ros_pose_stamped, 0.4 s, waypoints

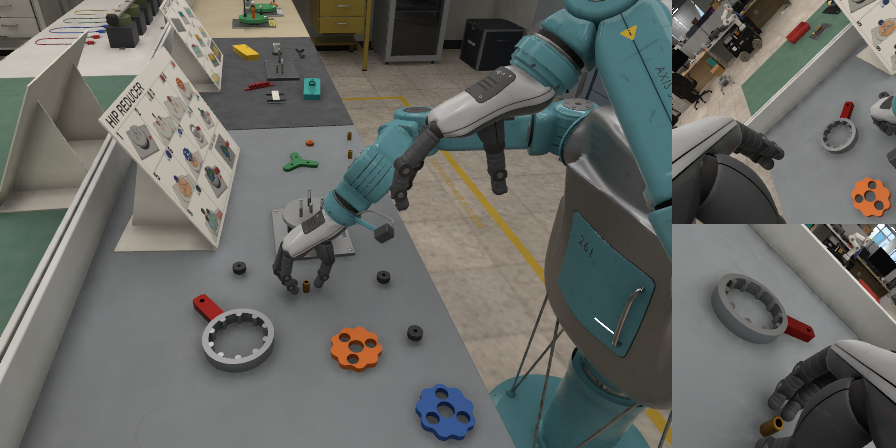R 672 -81 869, 0 0 -100, 100 0 0, 26, tips 15 27 124, 24 67 125, 6 68 125. L 533 93 1149, 0 0 -100, -100 0 0, 96, tips 15 12 123, 21 -106 124, 4 -106 125. Base. Camera 750 490 1409, -18 -79 -58, -98 19 3
right_pose: {position: {x: 0.6716, y: -0.0806, z: 0.8694}, orientation: {x: 0.707, y: 0.708, z: 0.002, w: 0.001}}
right_gripper: {position: 0.0258}
right_thumb: {thumb_x: 0.0150, thumb_y: 0.0266, thumb_z: 0.1244}
right_index: {index_x: 0.0239, index_y: 0.0671, index_z: 0.1255}
right_middle: {middle_x: 0.0061, middle_y: 0.0676, middle_z: 0.1255}
left_pose: {position: {x: 0.5333, y: 0.0931, z: 1.1495}, orientation: {x: 0.708, y: -0.707, z: -0.002, w: 0.001}}
left_gripper: {position: 0.0960}
left_thumb: {thumb_x: 0.0152, thumb_y: 0.0120, thumb_z: 0.1231}
left_index: {index_x: 0.0212, index_y: -0.1057, index_z: 0.1242}
left_middle: {middle_x: 0.0041, middle_y: -0.1062, middle_z: 0.1253}
base: {forward: 0.0000, left: 0.0000, turn_left: 0.000}

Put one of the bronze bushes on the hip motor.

right_pose: {position: {x: 0.6717, y: -0.0808, z: 0.8689}, orientation: {x: 0.707, y: 0.708, z: 0.001, w: 0.001}}
right_gripper: {position: 0.0158}
right_thumb: {thumb_x: 0.0150, thumb_y: 0.0318, thumb_z: 0.1244}
right_index: {index_x: 0.0239, index_y: 0.0614, index_z: 0.1255}
right_middle: {middle_x: 0.0061, middle_y: 0.0623, middle_z: 0.1255}
left_pose: {position: {x: 0.5332, y: 0.0931, z: 1.1496}, orientation: {x: 0.708, y: -0.707, z: -0.002, w: 0.001}}
